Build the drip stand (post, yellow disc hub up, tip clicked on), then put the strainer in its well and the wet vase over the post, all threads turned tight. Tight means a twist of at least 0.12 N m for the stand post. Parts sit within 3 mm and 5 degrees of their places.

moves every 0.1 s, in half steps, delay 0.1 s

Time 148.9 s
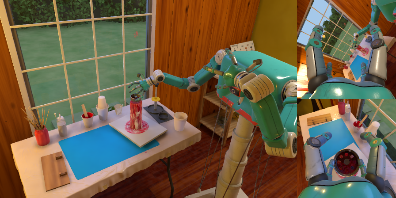C530 R484692613417555489529559575098t500447624i551500625m500558624r441500624e595688639 L576586463480510597597514519126t500573623i573500623m500427623r427500623e628639416

hold
Ri501500500r503500500
R502492500m500497500r504500500
R502482500m500496500r505500500
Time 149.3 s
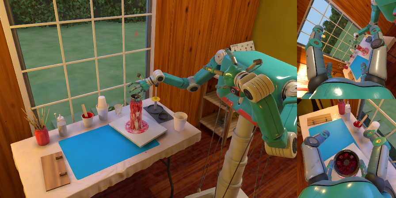C530 R484692613417555489529559575105t500442623i558500623m500560623r440500623e595688639 L576586463480510597597514519126t500573623i573500623m500427623r427500623e628639416

R502464502
R504440504m500495501r505500501
R519440523r505500501
R544460554m500494501e530492549
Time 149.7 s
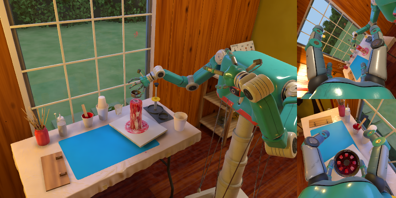C530 R485683614417554489529559575105t500442623i558500623m500560622r440500622e593686639 L576586463480510597597514519126t500573623i573500623m500427623r427500623e628639416

R563484577r506500501e557498565
R570498585m500493501e573502561
R572510579r507500501e584504552
R575522571e592504544
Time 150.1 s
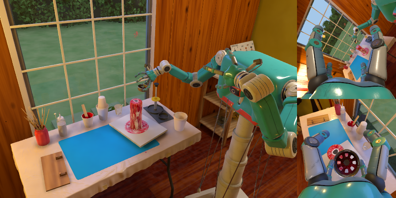C530 R498681631417554489529559575104t500442623i558500623m500560623r441500623e603685651 L576585464480510597597514519126t500573623i573500623m500427623r427500623e628639416

R579532566m500492501e599506534
R579542560r507500501e601506525
R578552552r508500501e601506515
R576562541m500492501e600506503
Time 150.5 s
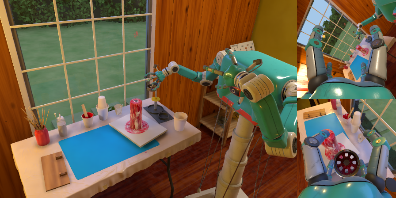C530 R515690645417554489529559575104t500442623i558500623m500559623r441500623e625686660 L576586464480510597597514519126t500573623i573500623m500427623r427500623e628639416

R573570533m500491501e594504494
R569574529e587500490
R567580525m500491502r509500502e581496488
R565584519m500490502e573494485
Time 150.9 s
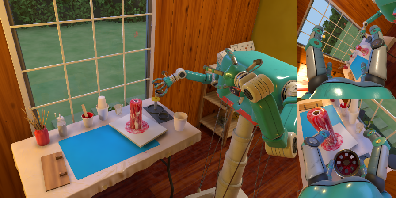C530 R531706653417554489529559575104t500442623i558500623m500559623r441500623e646687659 L576586464480510597597514519126t500573623i573500623m500427623r427500623e628639416

R561586513e563494485
R558588509m500490501r510500501e551492488
R558592507498500500500e540488496
R556592505e530484505
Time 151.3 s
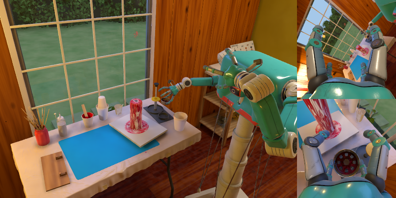C530 R544726655417554489529559575103t500442623i558500623m500559623r441500623e660685656 L576586463480510597597514519126t500573623i573500623m500427623r427500623e628639416

R550582504r511500501e517482515
R540564504m500490500e505480522
R526540503
R512516503m500489500
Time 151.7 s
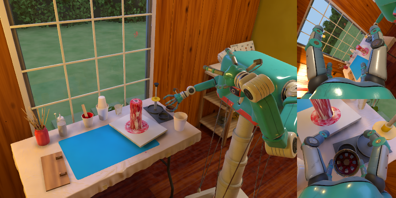C530 R554743656417554489529559575103t500442623i558500623m500559623r441500623e664681659 L576586464480510597597514519126t500573623i573500623m500427623r427500623e628639416

Rr512500500
hold
Rm500489501
Rr512500501
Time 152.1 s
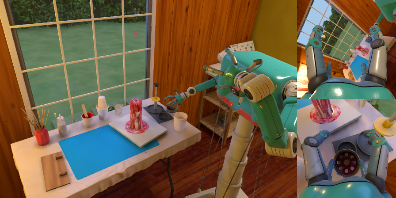C530 R555744657417554489529559575103t500442623i558500623m500559623r441500623e664680661 L576586463480510597597514519126t500573623i573500623m500427623r427500623e628639416

hold
Rm500488501
hold
R492498498r513500501
R476502497
R458506496m500487501
R444510493
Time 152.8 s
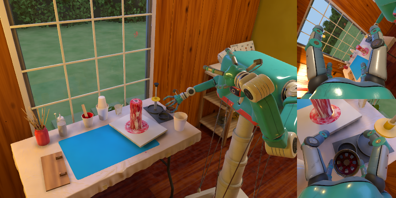C530 R552744656417554489529559575103t500442623i558500623m500559623r441500623e662682660 L576586464480510597597514519126t500573623i573500623m500427623r427500623e628639416

R444514493
R458522496
R476526497m500487502r514500501
R490528498m500486502
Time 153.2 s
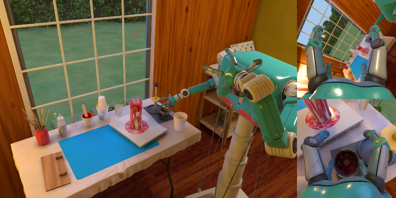C530 R541748655417554489529559575103t500442623i558500623m500559623r441500623e651687658 L576586463480510597597514519126t500573623i573500623m500427623r427500623e628639416

R500526500
R502522500
R502518502m500486501
R502512500
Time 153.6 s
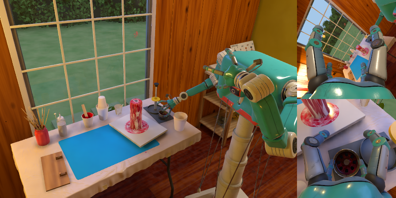C530 R540754655417554489529559575103t500442623i558500623m500559623r442500623e646686661 L576586463480510597597514519126t500573623i573500623m500427623r427500623e628639416

R502508500m500486501r515500501
hold
hold
hold
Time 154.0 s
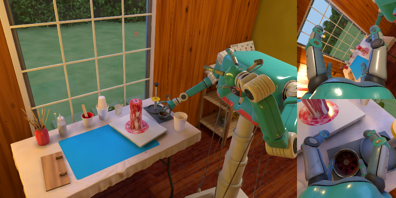C530 R540755655416554489528559576102t500442623i558500623m500557623r441500623e643684663 L577586463480510597597514519126t500573623i573500623m500427623r427500623e629639416

Rt500492500i508500500m500497502r507500503
R502504496m500500503r506500504
Ri507500500m500501502r504500504
Rm500503502r503500503
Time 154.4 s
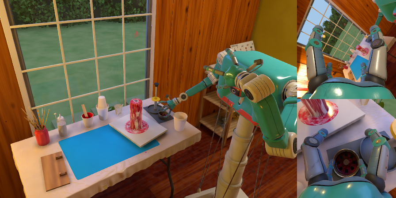C530 R540755655417554489528559576107t500436623i563500623m500557624r440500624e643684663 L577586463480510597597514519126t500573623i573500623m500427623r427500623e628639416

Rm500503501r502500502
Rm500505500r499500501
Rm500506499r497500500
Rm500508498r495500499
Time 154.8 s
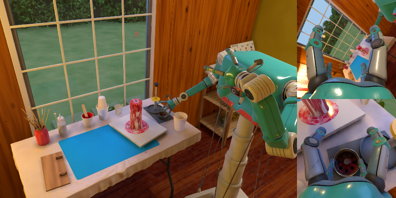C530 R540755655417554489528559576111t500434623i566500623m500558626r442500626e644684663 L577586463480510597597514519126t500573623i573500623m500427623r427500623e628639416

Rm500509497r494500498
R498504496m500511497r492500498
R500490494m500512496r491500497
R506468494m500514496r490500497
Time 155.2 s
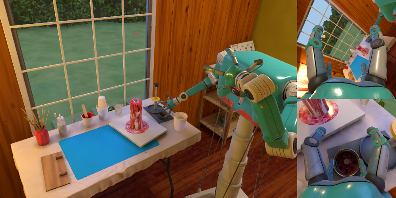C530 R540755655417555489529559576111t500434623i566500623m500559625r441500625e644684663 L577586463480510597597514519126t500573623i573500623m500427623r427500623e628639416

R510444494m500509496r492500497
R512430497m500500499r498500499
R497428482508498500500m500496501
R472432459520494497500m500495502
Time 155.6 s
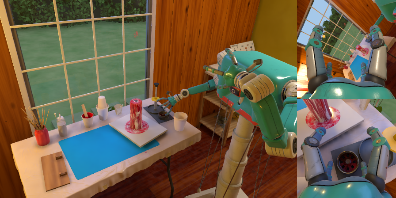C530 R542746654417555489529559575124t500434623i566500623m500571621r432500623e653688655 L576586463480510597597514519126t500573623i573500623m500427623r427500623e628639416

R453436442528492493500
R445440435530492493500
R443444433530492493500r501500500
R443444433530490491500
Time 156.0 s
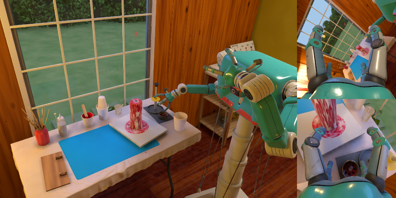C530 R533732642420559495526543586120t500434623i566500623m500567623r433500623e649697641 L576586463480510597597514519126t500573623i573500623m500427623r427500623e628639416

R443444433528490491500
R441444431529488489500e413506478
R441444429529488489500e405498484
R441442431527488489500
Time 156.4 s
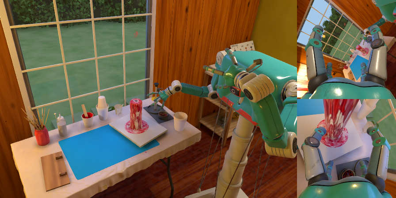C530 R520720627424565503521521595119t500434623i566500623m500567623r434500623e632701634 L576586463480510597597514519126t500573623i573500623m500427623r427500623e629639416

R449450438523488489500
R460460450518490491500
R475474469510494494500
R491486488504498498500
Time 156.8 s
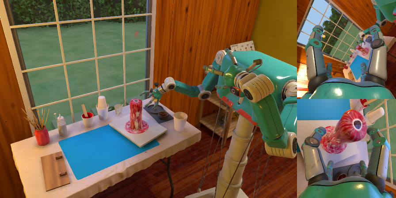C530 R509710614429570509514502599119t500434623i566500623m500567623r434500623e612698629 L576586463480510597597514519126t500573623i573500623m500427623r427500623e629639416

hold
hold
hold
hold
